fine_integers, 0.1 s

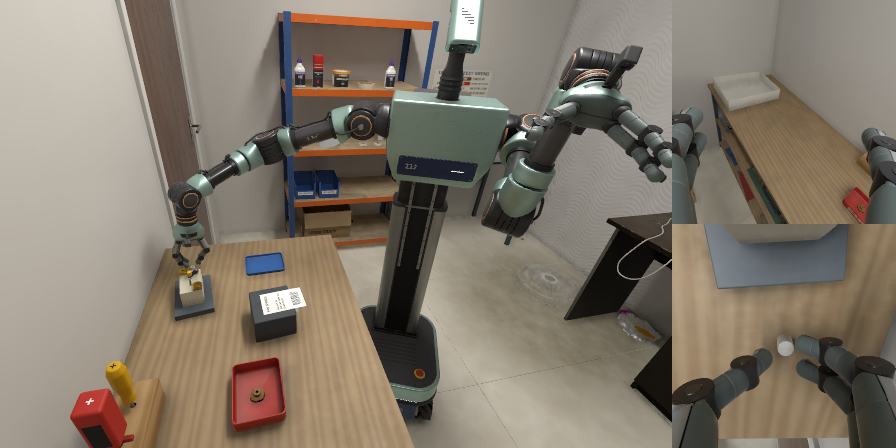R 348 -732 44, 4 -6 -100, 54 -84 7, 18, tips 0 -18 146, 12 17 146, -12 18 146. L 635 117 606, 92 -24 -31, -21 -97 12, 126, tips 0 75 145, 12 -74 147, -12 -74 147. Base. Camera 1101 -140 724, -84 -14 -52, -19 98 5
34814,-73197,4426,29464,8593,307,1843,0,-1815,14572,1152,1724,14638,-1151,1751,14632,63485,11693,60641,23683,-1566,16983,12610,0,7514,14544,1152,-7409,14653,-1151,-7409,14653,0,0,0

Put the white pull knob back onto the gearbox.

34775,-73316,3446,29470,8588,305,1859,0,-1826,14570,1151,1736,14633,-1151,1762,14628,63501,11678,60632,23677,-1558,16978,12610,0,7516,14544,1152,-7410,14652,-1152,-7410,14652,-2,4,0
